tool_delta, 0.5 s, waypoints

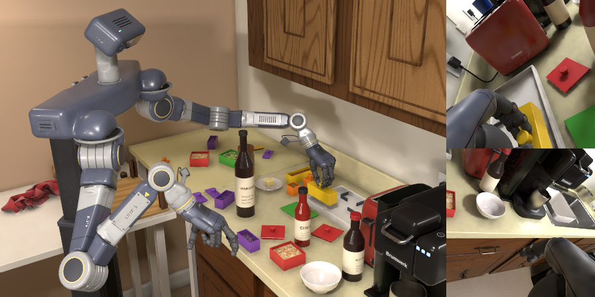R -65 772 1163, 0 100 0, 98 0 -21, 96, tips 15 -12 123, 23 106 124, 6 106 125, -10 40 66, -22 39 60. L 312 870 1690, 6 100 -3, -63 6 77, 10, tips 15 -34 124, 25 -59 126, 6 -58 125, -10 -43 56, -22 -42 51. Base. Camera 971, -2 39 92, 100 5 0

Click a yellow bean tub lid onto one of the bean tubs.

R500500500500500500500t500500500i500500500m500500500r500500500l500500500 L498500515499503500490t501489497i499505499m501506498r500500500l500500500 B500500500
